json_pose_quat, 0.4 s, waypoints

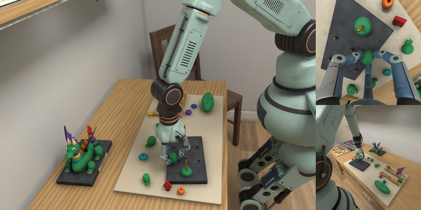R 379 295 56, -1 1 -100, 99 17 -1, 26, tips 0 -22 146, 19 10 146, -17 10 146. Base. Camera 243 934 684, 22 -81 -54, -98 -20 -8
{"arm": {"position": [0.379, 0.295, 0.056], "rotation": [0.009, -0.644, -0.765, 0.001], "gripper": 0.026, "thumb": [0.000, -0.022, 0.146], "index": [0.019, 0.010, 0.146], "middle": [-0.017, 0.010, 0.146]}, "base": [0.000, 0.000, 0.000]}

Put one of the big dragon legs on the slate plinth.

{"arm": {"position": [0.378, 0.295, 0.056], "gripper": 0.035, "thumb": [0.000, -0.027, 0.147], "index": [0.023, 0.013, 0.146], "middle": [-0.021, 0.012, 0.147]}}
